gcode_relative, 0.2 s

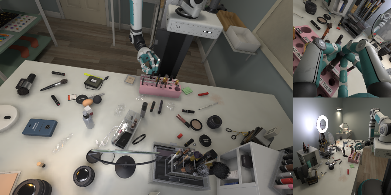R 402 -164 150, 84 49 -23, 38 -84 -40, 16, tips 0 -17 143, 13 -4 141, 8 11 142, -6 16 143, -17 -10 144. Base. Camera 980 -241 661, -60 8 -80, -6 99 14

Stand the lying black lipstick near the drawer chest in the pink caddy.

G91 G1 X-3.2 Y1.9 Z-14.4 A0.0 B-0.2 C-0.1 S12.4
